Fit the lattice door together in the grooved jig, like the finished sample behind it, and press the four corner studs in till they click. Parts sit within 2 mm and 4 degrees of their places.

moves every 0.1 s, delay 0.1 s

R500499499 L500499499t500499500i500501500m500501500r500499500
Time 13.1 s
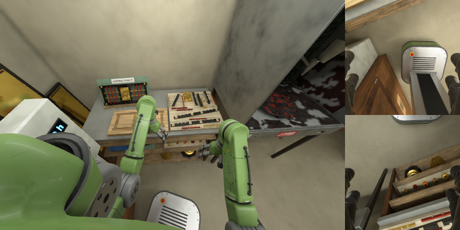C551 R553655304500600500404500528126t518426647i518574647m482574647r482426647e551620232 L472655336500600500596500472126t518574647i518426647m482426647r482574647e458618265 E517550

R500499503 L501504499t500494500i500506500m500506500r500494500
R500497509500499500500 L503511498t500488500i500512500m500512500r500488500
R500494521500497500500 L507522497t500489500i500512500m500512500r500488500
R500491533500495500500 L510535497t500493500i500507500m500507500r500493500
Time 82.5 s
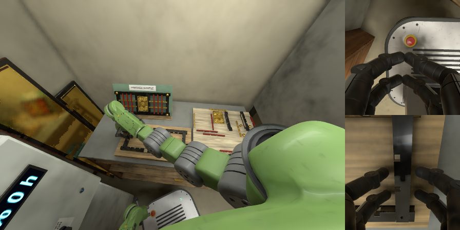C551 R425676350500600500400500508033t519476647i518525647m482525647r482475647e486613304 L452757245500600500592500539000t518508646i518496646m482494646r482507646e448643188 E478550

R505487500t500514495i500480493m500480493r500520493
R515487502t500498501i500503501m500502501r500497501
R526486504m500509503
R540489506500500501500t500491503
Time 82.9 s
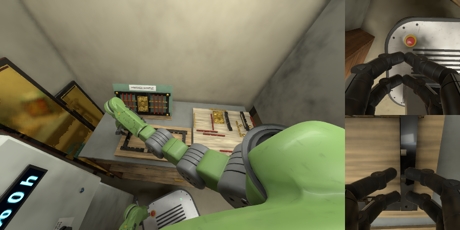C551 R430671352500600500400500508022t519480646i518518645m482518645r482482645e490615303 L452757245500600500592500539000t518508646i518496646m482494646r482507646e448643188 E478550

R550493508 Lt500498499
R556497509499500501500e536515494 Le500501500
R557498509
R557499509500501500500
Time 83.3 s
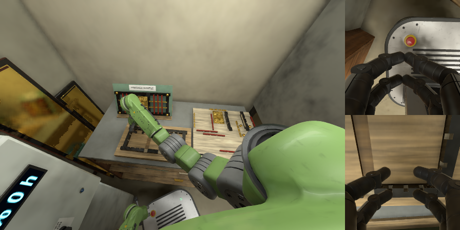C551 R451669355497600500400497508030t519477647i518523646m482523646r482477646e505622301 L452757245500600500592500539000t518509646i518496646m482494646r482507646e448643188 E478550

R557500510500501500500
R557500510500500500500
R558500510500500500500
R557500509
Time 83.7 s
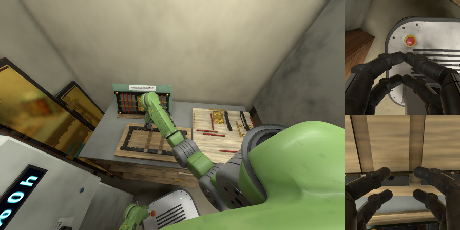C551 R474669360496600500400496508030t519477647i518523646m482523646r482477646e518627297 L452757245500600500592500539000t518509646i518496646m482494646r482507646e448643188 E478550

R557501509500500500500
R557500509500500501500
R558500509
R557500509 Lr500497498
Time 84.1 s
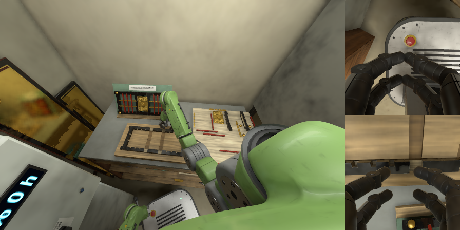C551 R494669363494600500401494508030t519477647i518523646m482523646r482477646e526628295 L452757245500600500592500539000t518509646i518496646m482494646r482507646e448643188 E478550

R557500509500500500500
R557500509
R557500509500501500500e518494501 Le500501500
R556500509500501500500
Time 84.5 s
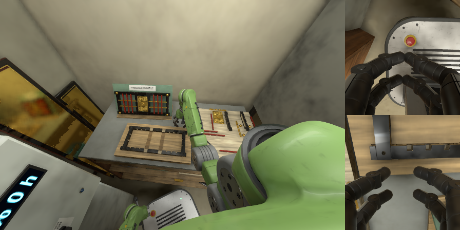C551 R520669368493600500401493509030t519477647i518523646m482523646r482477646e536627294 L452757245500600500592500539000t518509646i518496646m482494646r482507646e447643188 E478550

R556500509500500501500
R556499509
R556499510501500500500
R556499510501500500500
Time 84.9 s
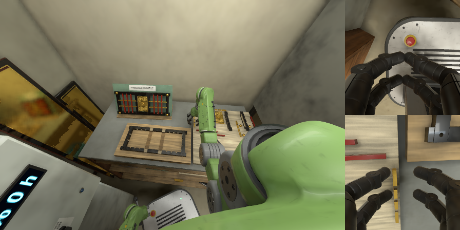C551 R543669372491600500401491509030t519477647i518523646m482523646r482477646e544625297 L452757245500600500592500539000t518509646i518496646m482494646r482507646e447643187 E478550

R556500509
R555500508500501501500
R555499509 Lr500496499
R556499509
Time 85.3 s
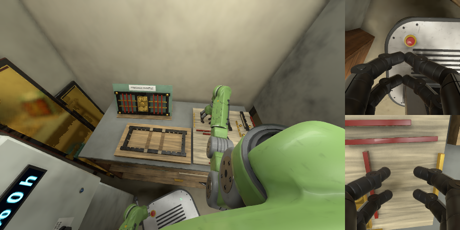C551 R566669376489599500401489509030t519477647i518523646m482523646r482477646e553622304 L452757245500600500592500539000t518509646i518496646m482494646r482507646e447643187 E478550

R555499509501500500500
R556499509
R556498509501500501500
R555498508
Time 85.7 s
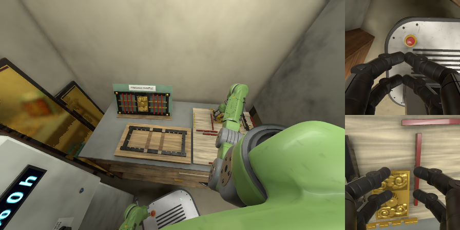C551 R589669381487599500401487509030t519477647i518523646m482523646r482477646e565617311 L452757245500600500592500539000t518509646i518496646m482494646r482507646e447643187 E478550

R555499508501501500500
R552499509501501500500
R548498508
R537498506
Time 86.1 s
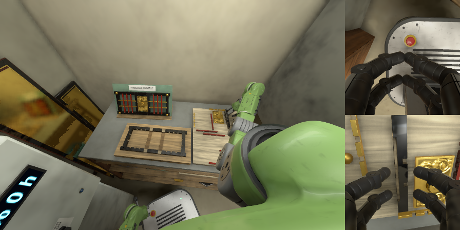C551 R611669384486599500402486510030t519477647i518523646m482523646r482477646e578607319 L452757245500600500592500539000t518509646i518496646m482494646r482507646e447643187 E478550

R524498504
R511498502501500500500
hold
hold
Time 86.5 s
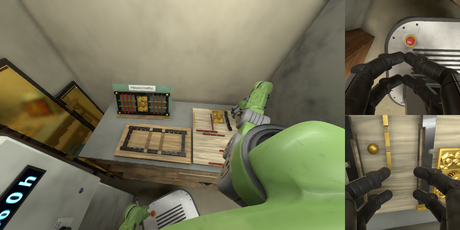C551 R618669385485599501402485510030t519477647i518523646m482523646r482477646e583603322 L451757245500600500592500539000t518509646i518496646m482494646r482507646e447643187 E478550

hold
hold
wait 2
R499500499
hold
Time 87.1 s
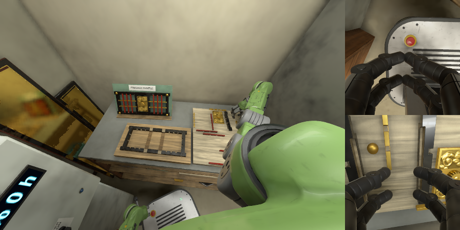C551 R618669386485599501402485510030t519477647i518523646m482523646r482477646e583603322 L452757245500600500592500539000t518509646i518496646m482494646r482507646e447643187 E478550

R499499499
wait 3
R500499498 B499499502
R500499497500501500500 B498498504
R501499495 B497496506
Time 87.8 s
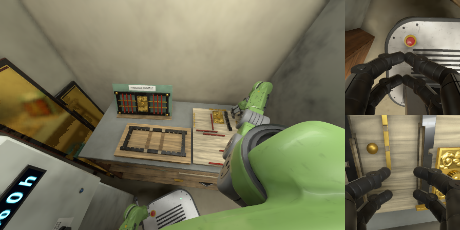C551 R618669385485599501402485510030t519477647i518523646m482523646r482477646e583603321 L452757245500600500592500539000t518509646i518496646m482494646r482507646e448643187 E478550

R503499494500502500500 B497495507
R503498493 B496494509
R503498493500502500500 B495493511
R503499491500503499500 B493492512
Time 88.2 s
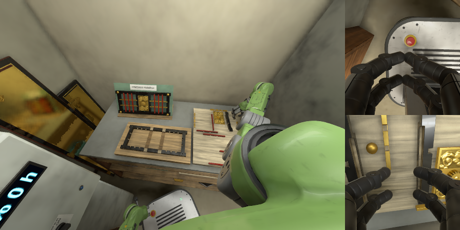C551 R619669383485599501402485512030t519477647i518523646m482523646r482477646e583605320 L452757245500600500592500539000t518509646i518496646m482494646r482507646e448643187 E478550

R505498490501503499500 B493491514
R504499489500503500500 B492490515
R504499489500503500500e501500493 Le500501500 B492489517
R505500489500504500500 B491489518
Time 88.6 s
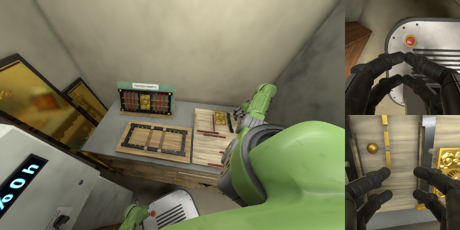C551 R621669380486599502402486516030t519477647i518523646m482523646r482477646e583607317 L452757245500600500592500539000t518509646i518496646m482494646r482507646e448643187 E478550

R505499487500504500500 B491488519
R504498487500504500500 B490487520
R504499486500504500500 B490486521
R505500486500504500500 B490486522
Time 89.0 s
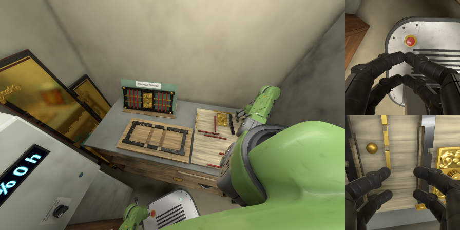C551 R623669376487599503403486521030t519477647i518523646m482523646r482477646e583608314 L452757245500600500592500539000t518509646i518496646m482494646r482507646e447644187 E478550

R505499486500504500500 B490486522
R504499486500504501500 B489486522
R504499486500504500500 B489486521
R504499485500504500500 B489486521
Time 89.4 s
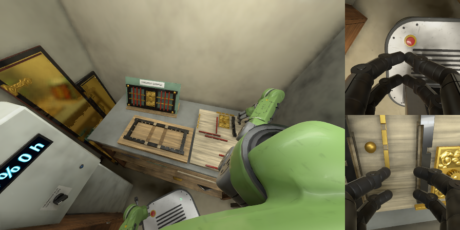C551 R625669370486599505405486527030t519477647i518523646m482523646r482477646e583611309 L452757245500600500592500539000t518509646i518496646m482494646r482507646e448644186 E478550

R504499485499504500500 B490487521
R503499487500504500500 B490487521
R502500487500504500500 B490487521
R502499487500504500500 B490487520
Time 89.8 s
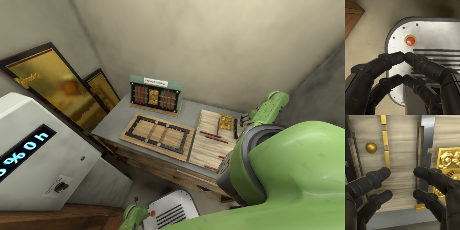C551 R626669365487599505406486532030t519477647i518523646m482523646r482477646e582613306 L451757245500600500592500539000t518509646i518496646m482494646r482507646e447644187 E478550

R503499487499504500500 B491488518
R502499488500503500500 B492489517
R502499490500503500500 B492490516
R501499491500503500500 Lr500497498 B493491515
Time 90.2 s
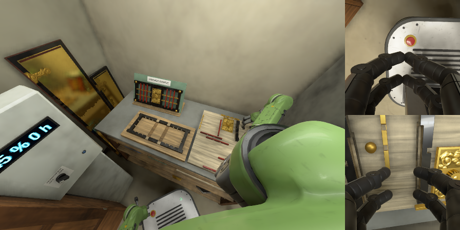C551 R628669360487599506408486538030t519477647i518523646m482523646r482477646e581615302 L451756245500600500592500539000t518509646i518496646m482494646r482507646e447644187 E478550

R501499491500503500500 B493492513
R500500491 B494492512
R500499493500502500500 Lm500503499 B495493510
R501499494 B496495508
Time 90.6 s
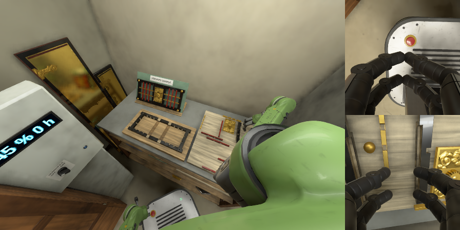C551 R629669356487599507410486541030t519477647i518523646m482523646r482477646e581616300 L452757245500600500592500539000t518509646i518496646m482494646r482507646e448644187 E478550

R500500496 B497496506
R499499497500501500500 B498497505
hold
hold
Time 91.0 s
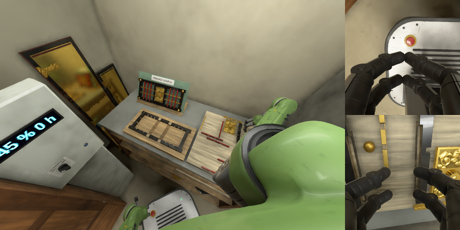C551 R629669355487599507411486543030t519477647i518523646m482523646r482477646e580616299 L451757245500600500592500539000t518509646i518496646m482494646r482507646e447644187 E478550

hold
R520499495
R540499490500500501500
R552499487 Lr500496499
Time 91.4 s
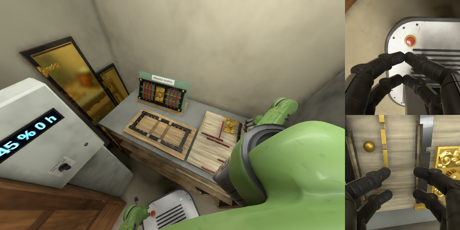C551 R635669354487599506411486543030t519477647i518523647m482523646r482477646e587613300 L452757245500600500592500539000t518509646i518496646m482494646r482507646e447644187 E478550

R548499487500501501500
R530498492
R510498496
hold
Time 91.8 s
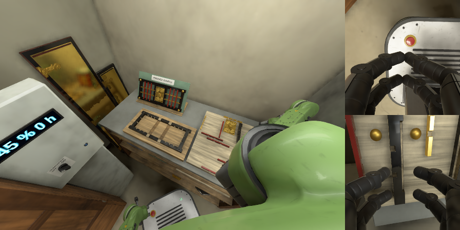C551 R649669350485599506411484544031t519477647i518523647m482523646r482477646e595607301 L451756245500600500592500539000t518509646i518496646m482494646r482507646e446644187 E478550

hold
R500501500
R500505500
R500510499
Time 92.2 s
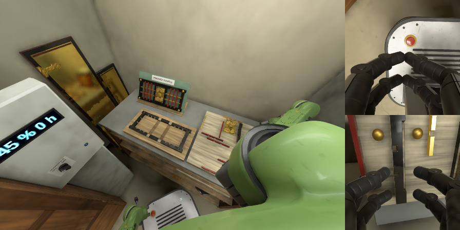C551 R650670350486599506411484544031t519477647i518523647m482523646r482477646e596608301 L452757245500600500592500539000t518509646i518496646m482494646r482507646e447644187 E478550

R499513499
R499514499
R499513500
R499511500
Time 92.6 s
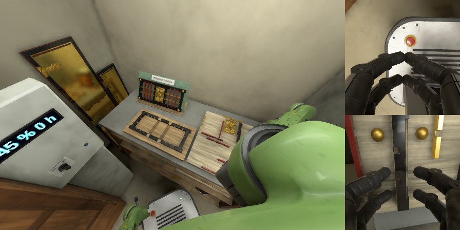C551 R650675350486599506411484544031t519477647i518523647m482523646r482477646e596610301 L451757245500600500592500539000t518509646i518496646m482494646r482507646e447644187 E478550

R499508500t500503500i500497500m500498500r500502500
R499504499t500505500i500495500m500496500r500504500
R499501499r500504500
R499500499t500505500i500495500m500496500r500504500
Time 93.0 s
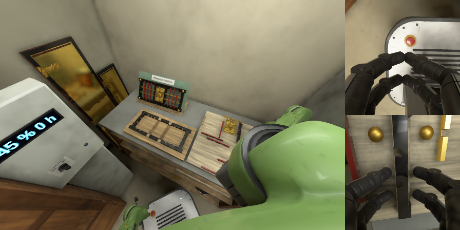C551 R650679350486599506411484544024t519480647i518520647m482521646r482479646e596611301 L451757245500600500592500539000t518509646i518496646m482494646r482507646e447644187 E478550

Rt500505500i500495500m500496500r500504500
Rt500505500i500495500m500496500r500504500
Rt500505500i500495500m500496500r500504500
Rt500499500i500500499m500496500r500504500
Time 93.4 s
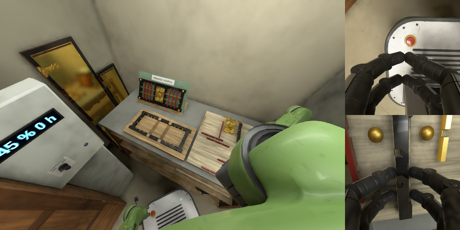C551 R650679350486599506411484544015t519485647i518516647m482517646r482483646e596611301 L451757245500600500592500539000t518509646i518496646m482494646r482507646e447644187 E478550

Ri500500499m500501500r500504500
Rt500502499i500497499m500499500r500501500
Rt500514495i500482493m500484493r500516493
Rt500524489i500468484m500469484r500529484
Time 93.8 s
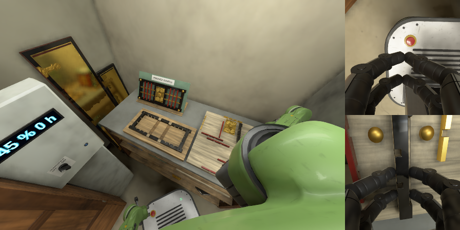C551 R650679350486599506411484544016t519484647i518516646m482517647r482485647e596611301 L451757245500600500592500539000t518509646i518496646m482494646r482507646e447644187 E478550

R499495499t500530483i500460474m500460475r500538475
R499490499m500462476
R496483500t500528484i500460474r500536477
R490479500t500527485
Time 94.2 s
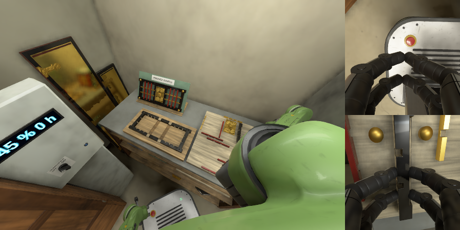C551 R650676350486599506411485544011t519488646i518515646m482515646r482488645e595610301 L451756245500600500592500539000t518509646i518496646m482494646r482507646e447644187 E478550

R477480502500500499500m500461476
R464485502
R453491504499499499500
R447495505498499499500
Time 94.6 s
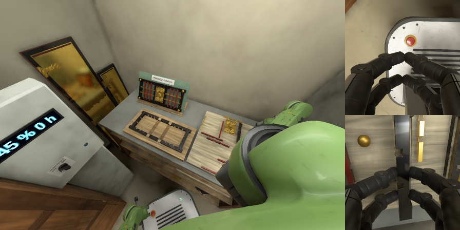C551 R639669351488599507411486544011t519488646i518515646m482515646r482488645e585615298 L451757245500600500592500539000t518509646i518496646m482494646r482507646e447644187 E478550

R444498505
R444499504498500500500
R444500504498500499500
R444500504
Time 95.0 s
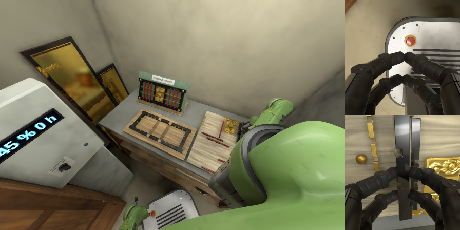C551 R617668352490599505411489543011t519488646i518515646m482515646r482488645e570622294 L452757245500600500592500539000t518509646i518496646m482494646r482507646e447644187 E478550

R444500505498500500500r500535479
R443500505498500500500e471505490
R444500505498500499500e473504490 Lm500504498
R444500504e475505491
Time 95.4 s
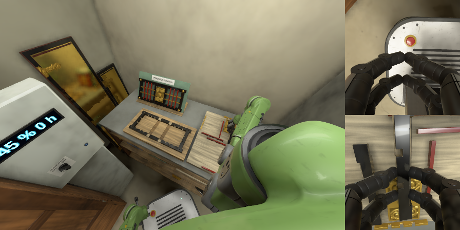C551 R597669354492600503410491544011t519488646i518515646m482515646r482488645e560625290 L452757245500600500592500539000t518509646i518496646m482494646r482507646e447644188 E478550

R444500504499500499500e478506492
R444500504499500499500i500459473e480505493
R444500505498500499500e482504495
R445500505e484503498
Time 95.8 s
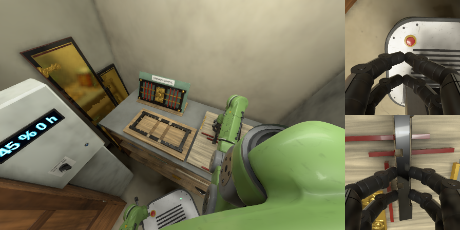C551 R571669356495600501410495544011t519488646i518515646m482515646r482488645e549628286 L452757245500600500592500539000t518509646i518496646m482494646r482507646e447644188 E478550

R445500505499500500500e485502499
R445500504499500500500e486501500 Lm500503499
R445499504499500499500e486496501 Le500501500
R445499504499500499500
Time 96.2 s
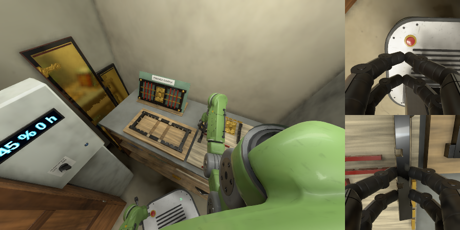C551 R549669358497600499410497544011t519488646i518515646m482515646r482488645e543627285 L452757245500600500592500539000t518509646i518496646m482494646r482507646e447644187 E478550

R445499504499499499500
R445500505499500499500
R445500505499500500500
R446500504499500500500
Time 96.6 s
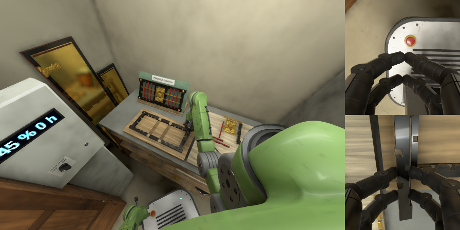C551 R526669360500600497410501544011t519488646i518515646m482515646r482488645e536627289 L452757245500600500592500539000t518509646i518496646m482494646r482507646e447644187 E478550

R446499504499500500500
R446499505499500499500
R448501505499500499500
R453502504499500500500
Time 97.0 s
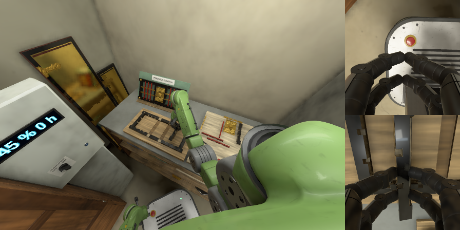C551 R503669362502600495410504544011t519488646i518515646m482515646r482488645e527626296 L452757245500600500592500539000t518509646i518496646m482494646r482507646e447644187 E478550

R464502503i500459472r500534480
R477502502500500500500
R490501500
hold
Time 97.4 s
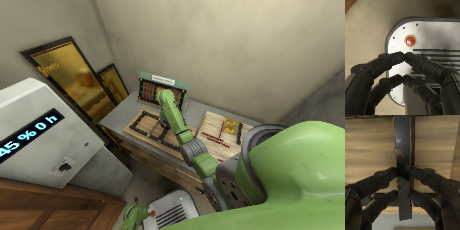C551 R490670363503600494410505544011t519488646i518515646m482515646r482488645e522626299 L452757245500600500592500539000t518509646i518496646m482494646r482507646e448644187 E478550

R501499499
hold
hold
hold
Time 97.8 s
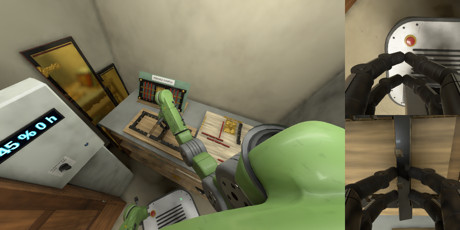C551 R490670363503600495410505544011t519488646i518515646m482515646r482488645e522626299 L452757245500600500592500539000t518509646i518496646m482494646r482507646e448644187 E478550

R501499500
hold
R502499499
hold
hold
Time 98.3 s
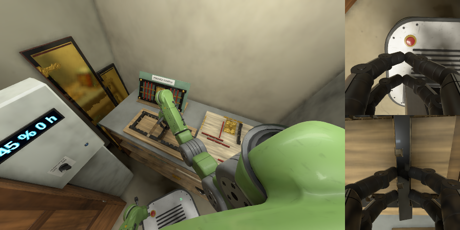C551 R490670363502600495410505544011t519488646i518515646m482515646r482488645e522626299 L452757245500600500592500539000t518509646i518496646m482494646r482507646e448644187 E478550

hold
R501506499500500501500
R501512499499500502500
R501513499t499527485i500458471m500461475r500534481
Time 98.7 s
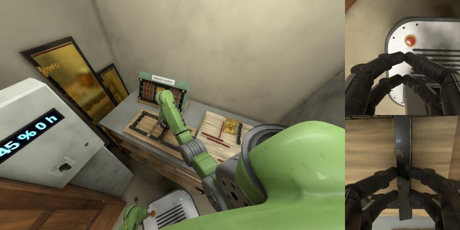C551 R490672363502600494410504544011t519488646i518515646m482515646r482488645e523627299 L452757245500600500592500539000t518509646i518496646m482494646r482507646e448644187 E478550

R501510500
R502506501
R503502503501500500500
R502500503503500499500
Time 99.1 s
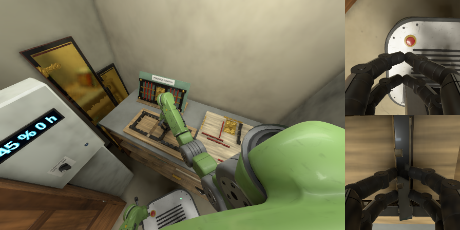C551 R491676363501600493410504544011t518488646i518514646m482515646r482488645e523629299 L452757245500600500592500539000t518509646i518496646m482494646r482507646e448644187 E478550

R501500502504500498500
R499501502
R497501502502500500500
R498501502504500505500
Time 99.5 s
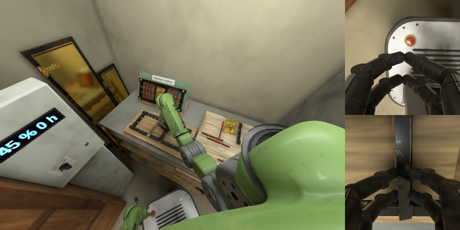C551 R490676364502600497410503544011t518487646i518514646m482514646r482487646e523630299 L452757246500600500592500539000t518509646i518496646m482494646r482507646e447644188 E478550

R500502501506500510500
R503502500506500512500
R504503500506500511500
R504503500504500507500
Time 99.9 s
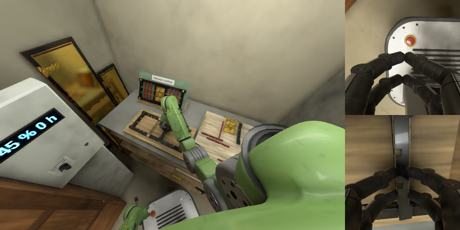C551 R490677364488599504411487544011t518487646i518514646m482514646r482487646e528636293 L452757246500600500592500539000t518509646i518496646m482494646r482507646e447644188 E478550

R504503501502500503500
R502503500
R501504499
hold
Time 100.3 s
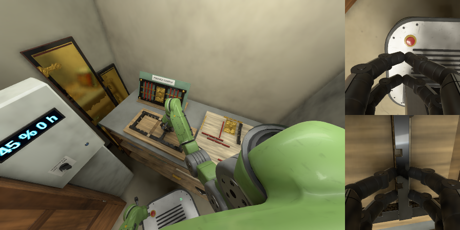C551 R491678364485599506411484543011t518487646i518514646m482514646r482487646e529637292 L452757246500600500592500539000t518509646i518496646m482494646r482507646e448644188 E478550

Lt500497499
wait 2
Rt500514494i500476488m500479490r500519492
Rt500501500i500499500m500499500r500501500
Rt500499500i500501500m500501500r500499500
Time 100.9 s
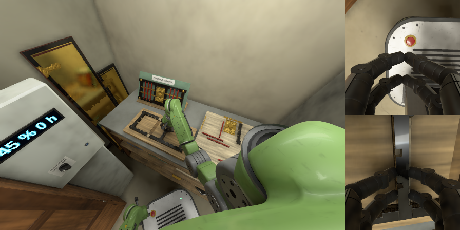C551 R490678363485599506411484544012t518487646i518515646m482515646r482487646e529637291 L452757245500600500592500539000t518508646i518496646m482494646r482507646e448644188 E478550

Rt500498500i500501500m500501500r500498500
Rt500497500i500501500m500501500r500498500 Lt500498499
Rt500496500i500502499m500502499r500497500
Rt500491501i500506500m500506500r500491501
Rt500490501r500490501
Rt500489501i500504500m500504500r500489501
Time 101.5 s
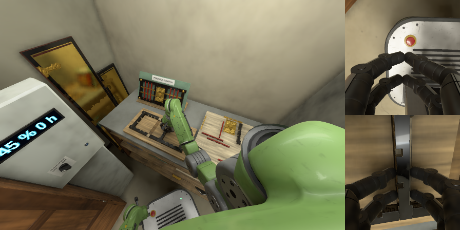C551 R491678363485599506411484544018t518484645i518519646m482519646r482485645e529637291 L452757245500600500592500539000t518509646i518496646m482494646r482507646e448644188 E478550

Rt500490502r500490502
R502499499r500491502e501496498 Le500501500
R502493498t500495502i500499500m500499500r500495502
R502488498t500503499i500493498m500493498r500505499
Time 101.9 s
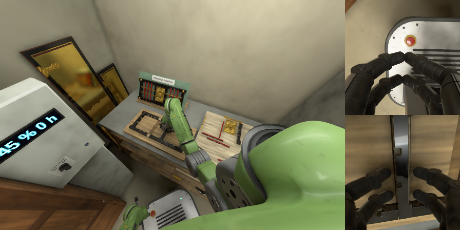C551 R491678363485599506411484544032t518475647i518523646m482523646r482476646e529636291 L452757245500600500592500539000t518509646i518496646m482494646r482507646e448644187 E478550

R502487499t500511497i500487496m500487496r500515496
R508487499t500515496i500482494m500482494r500521493
R518487498499500499500t500499501i500504502m500504502r500499501
R532487496499500498500i500511503m500511503r500490503
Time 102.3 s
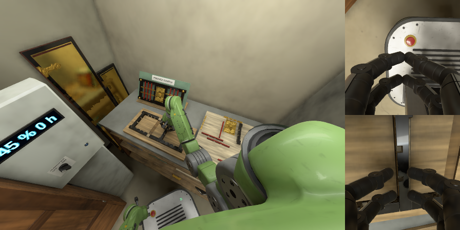C551 R492673363485599506411484544012t518484644i518511643m482511643r482487644e529635291 L452757245500600500592500539000t518509646i518496646m482494646r482507646e447644187 E478550

R545492494499500497500m500513504
R552495494498500496500i500507501
R555498494498500496500
R555499494498499495500
